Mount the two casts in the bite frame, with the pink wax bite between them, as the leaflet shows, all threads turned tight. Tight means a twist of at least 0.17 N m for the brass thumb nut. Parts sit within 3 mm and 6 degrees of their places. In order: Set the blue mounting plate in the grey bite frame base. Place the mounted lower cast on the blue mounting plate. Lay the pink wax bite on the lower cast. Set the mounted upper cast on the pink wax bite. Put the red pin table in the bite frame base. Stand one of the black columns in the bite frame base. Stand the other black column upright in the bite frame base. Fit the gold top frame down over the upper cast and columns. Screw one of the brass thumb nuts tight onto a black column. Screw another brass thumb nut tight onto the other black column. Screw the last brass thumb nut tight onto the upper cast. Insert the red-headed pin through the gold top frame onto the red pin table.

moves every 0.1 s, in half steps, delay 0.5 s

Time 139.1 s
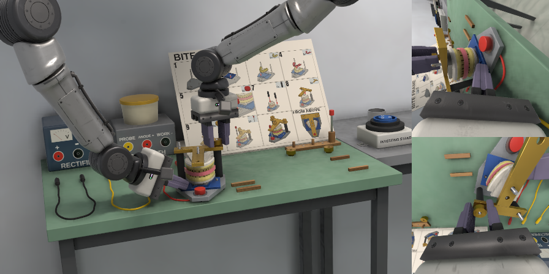C516 R500601597500600500409500459024e564512572 L481618579576548544459588475000e416520546

R500498500500524500500
R500498500500548500500
R499498498500560500500
R500500500500558500500 L502508503
R500500500500544500500
R500500500500528500500e486492488
R500500500500522500500 L501506502
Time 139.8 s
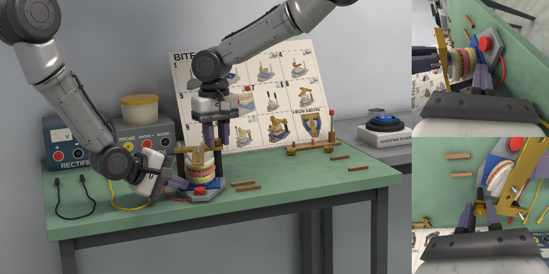C516 R500601597500600500405500469024e562510568 L481618579576548544459588475000e416520546

R500498500500520500500
R499498498500520500500
R500500500500522500490
R498500501500534500500
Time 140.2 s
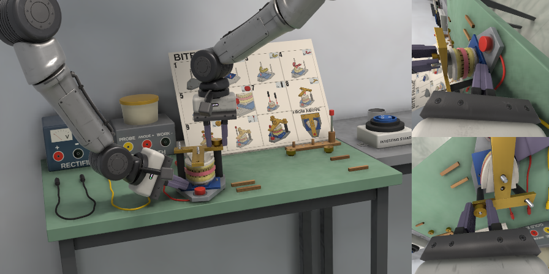C516 R500601597500600500400500504024e556507563 L481618579576548545459588475000e416520546

R500500500500498500500
hold
hold
hold
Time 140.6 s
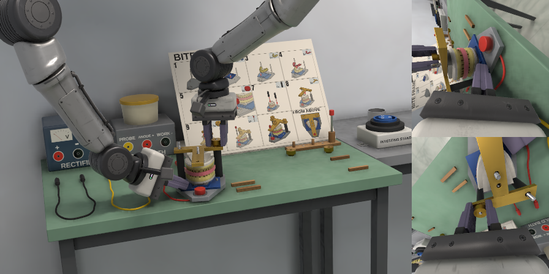C516 R500601597500600500402500519023e553506560 L481618579576548544459588475000e416520546

hold
R501500502500540500500
R501500502500574500500
R502500499500558500490
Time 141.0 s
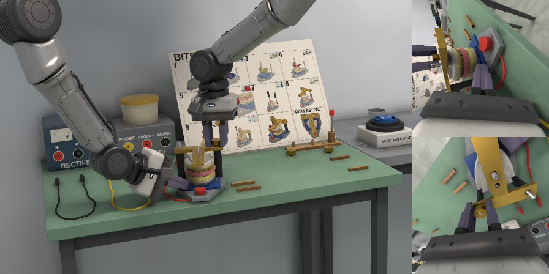C516 R500601597501600500402501520023e553506560 L481618579576548544459588475000e416520546

R502500499502524499500
L501508502
hold
hold
